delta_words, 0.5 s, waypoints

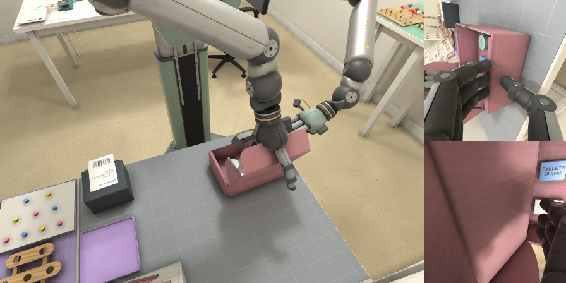R 151 540 354, 21 92 -33, -36 38 85, 121, tips 0 -70 145, 23 68 147, 0 68 147, -23 68 147. L 216 616 507, -79 51 -34, 47 86 20, 12, tips 0 16 145, 23 -14 146, 0 -14 147, -23 -14 147. Base. Camera 686, -2 77 64, 100 2 0

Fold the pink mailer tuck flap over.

R right 11 up 42 near 29 tipaway 13 tipleft 5 close 1t500500501i500499500m500499500r500500500 L right 1 down 8 away 1 tipaway 1 tipright 1 close 12t500500500i500509497m500508497r500507497 B500500500
